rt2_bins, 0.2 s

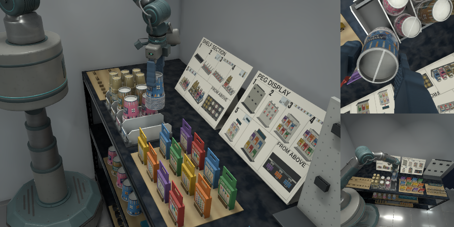R 479 -451 240, 7 9 -99, 69 72 11, 57. Base. Camera 80 -1509 746, 34 79 -51, 92 -38 2

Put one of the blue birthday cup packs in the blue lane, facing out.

0 128 127 102 128 128 126 97 128 128 128
